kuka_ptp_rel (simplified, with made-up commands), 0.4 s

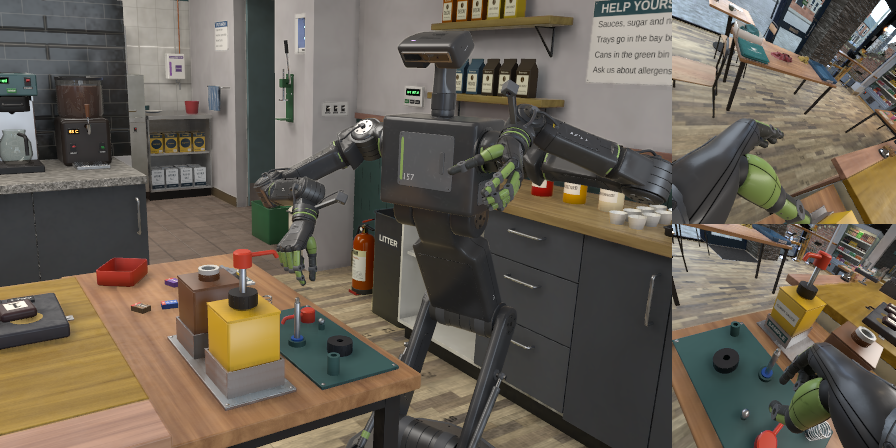R joints 47 46 -61 122 37 -68 65, 452 -93 129, -1 27 -96, 99 16 4, 14, tips 15 26 124, 16 66 125, 6 43 74, -10 40 65, -21 39 59. L joints 48 83 -21 138 55 -78 140, 458 312 413, 73 -51 -45, -47 -86 21, 96, tips 15 12 123, 21 -106 124, 4 -106 125, -13 -107 122, -28 -104 102. Torso joints 465. Base. Camera 1509 837 613, -76 -61 -24, -63 78 2

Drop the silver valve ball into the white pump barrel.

R: PTP_REL {A1 -3.93, A2 -3.02, A3 -5.40, A4 -3.05, A5 -6.32, A6 2.65, A7 -5.07}
R: GRIP(18.1)
R: SET_thumb({thumb_x 0.1, thumb_y -3.0, thumb_z 1.2})
R: SET_index({index_x 0.0, index_y 3.6, index_z 1.0})
R: SET_ring({ring_x 0.1, ring_y 0.1, ring_z 1.1})
